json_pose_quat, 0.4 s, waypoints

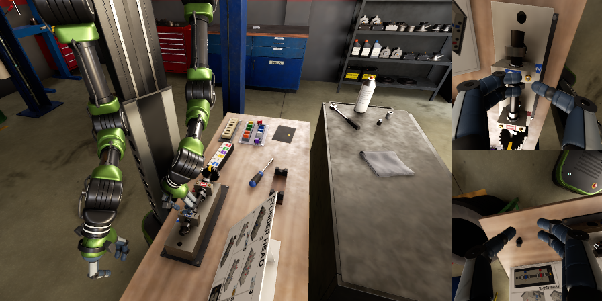R 442 -432 942, 0 1 -100, -43 90 1, 35, tips 0 -27 146, 12 25 147, -12 25 147. L 412 -178 927, 7 4 -100, -84 -53 -9, 14, tips 0 16 130, 12 -15 131, -12 -15 130. Base. Camera 907 -402 1599, -59 52 -62, 68 73 -2
{"right": {"position": [0.442, -0.432, 0.942], "rotation": [0.000, -0.218, 0.976, 0.003], "gripper": 0.035, "thumb": [0.000, -0.027, 0.146], "index": [0.012, 0.025, 0.147], "middle": [-0.012, 0.025, 0.147]}, "left": {"position": [0.412, -0.178, 0.927], "rotation": [0.036, -0.875, 0.482, -0.023], "gripper": 0.014, "thumb": [0.000, 0.016, 0.130], "index": [0.012, -0.015, 0.131], "middle": [-0.012, -0.015, 0.130]}, "base": [0.000, 0.000, 0.000]}

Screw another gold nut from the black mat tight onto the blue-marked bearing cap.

{"right": {"position": [0.441, -0.432, 0.942]}, "left": {"position": [0.407, -0.180, 0.921], "rotation": [0.000, -0.985, 0.175, 0.001], "index": [0.012, -0.016, 0.131], "middle": [-0.012, -0.014, 0.130]}}
